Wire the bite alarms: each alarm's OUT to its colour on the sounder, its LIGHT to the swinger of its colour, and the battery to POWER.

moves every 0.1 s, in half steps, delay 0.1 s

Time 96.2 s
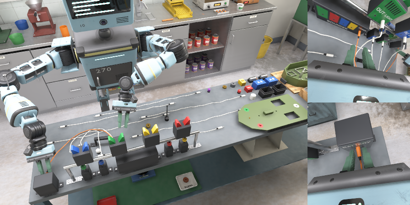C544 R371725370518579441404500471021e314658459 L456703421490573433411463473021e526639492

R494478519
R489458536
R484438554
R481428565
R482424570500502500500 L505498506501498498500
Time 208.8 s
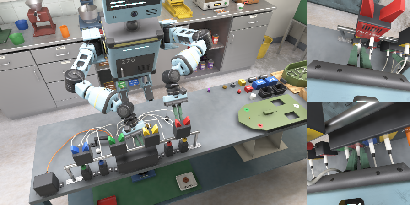C544 R481725404536578449407524472009e394665466 L526698426518578440404500471009e563640518

hold
R503500476
R502498488
R501498498494502498512
R499498502e496492501
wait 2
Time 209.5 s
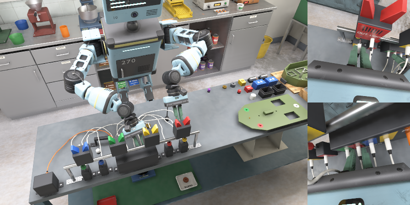C544 R481725404536577447407524472021e393664466 L527699425518579441404500471009e563640518

R499500504 L500502500
R491484514 L502502492506498502500
R482464530 L502502486510498503500
R472444544 L502500486
R467436553 L504498487
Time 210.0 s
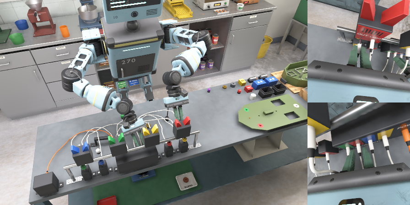C544 R479721407536576446407524472021e390661467 L527699424518581444404500470009e561640516

R466430556 L504498487
R468432557 L504500487
R470440551 L503502490
R474450542
R484472524
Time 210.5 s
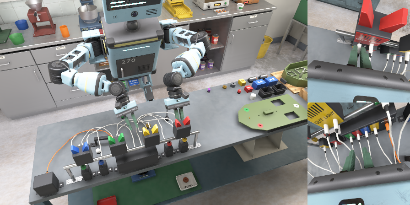C544 R470703422536576446407524472021e376652470 L528699421517581444405500470009e560641515

hold
R500500500
hold
hold
hold
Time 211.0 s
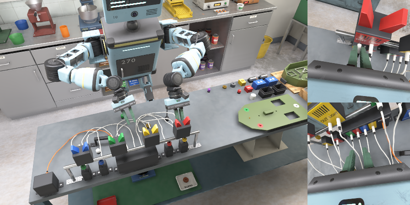C544 R468700425536576446407524472021e373650472 L528699421518581444405500470009e560641515

R501502498
hold
R501502498
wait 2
L503502490
L507502485
L508502481
L509502478
L510502476
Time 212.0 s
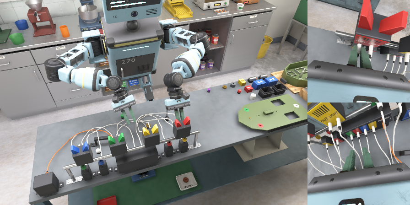C544 R468699425536576446407524472021e373650472 L528699420517582445404500471009e559642515

L511502476
L512500474
hold
hold
L506500487
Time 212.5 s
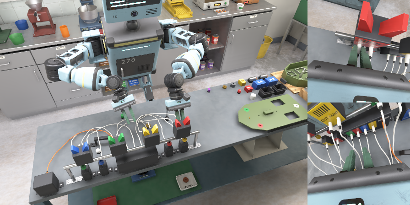C544 R468699426536576446407524472021e373650472 L529699419517583447404500471009e557643514

L503500499492498500512
L500500500
L499502502498500499500
hold
R495498503500502500500 L499496502
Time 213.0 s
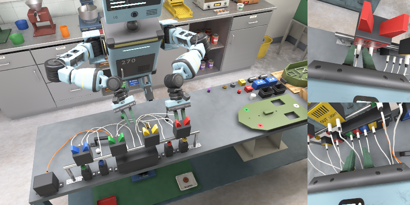C544 R468700425536576446407524472021e373650471 L529699419517582445405500470021e559642514

R474494509499508502500e485488508 L497488510
R450488518498516506503 L494478521
R426480530500522508500 L490466532
R412478536499528510503 L490464541
R405476536498530512500 L499462552500496500500
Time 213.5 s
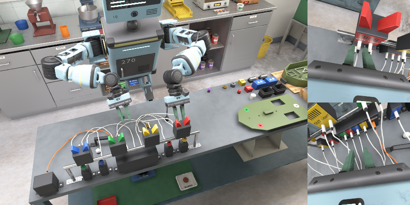C544 R458697429527577443404520482024e367647474 L527695423517581444405500470021e561639517

R405478536498530512500 L512466564500492500500
R419480532501526511500e463484526 L529474576500486500500
R433484527501520509500e470484524 L544484583500480500503
R447488521501516509503 L555494586498478499500e550478555
R457490516502514507500 L561500586500478500500e547482556
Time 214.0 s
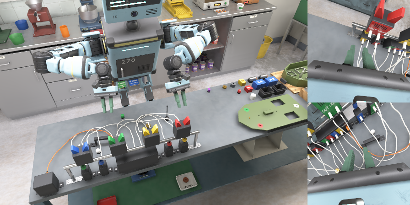C544 R436692437506578438401511505025e356644482 L532686441523581446408500461023e571631527

R462488514500514506500 L562498584500476500500
R462492515500512506500 L564502585501476498500
R462492515501512504500 L562502584501476498500
R462490514501512504500 L562502584500476500504
R464490514501512504500 L560500583500476500500
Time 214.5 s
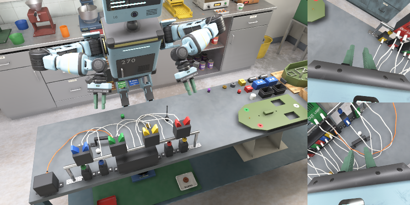C544 R426690441495579438401506516028e351643485 L547686462533580450417500445024e584628543

R462492515503512505500 L561500586501476498500
R462492515503512505500 L561500586501476498500e542524567
R464490514501512504500 L559502581500476500500e540532567
R469492511501510504500 L553502571500480500500
R474496509501508504500 L541500557501484498503
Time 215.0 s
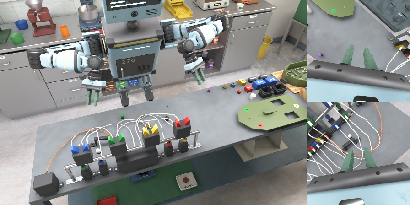C544 R415687446484579440404502528028e347643489 L564686487545579458432500426028e596634562

R484496505 L524498532501490498500
hold
hold
hold
L500502500
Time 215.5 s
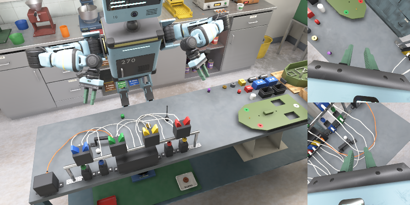C544 R411686447481579441405500531028e345643491 L570686495548579462438500422031e599636569

hold
hold
hold
hold
hold
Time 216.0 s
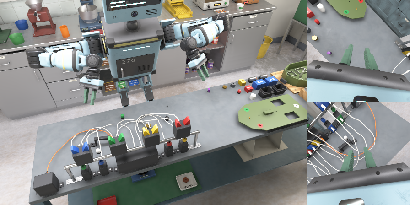C544 R411686447481579441405500531028e345643490 L570686495548579462438500422031e599636568

hold
hold
hold
hold
hold
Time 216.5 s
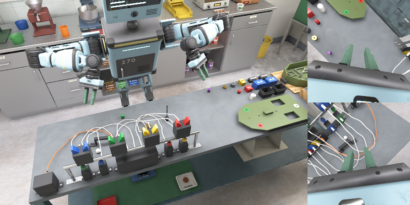C544 R411686447481579441405500531028e345643490 L570686495548579462438500422031e599636568

done
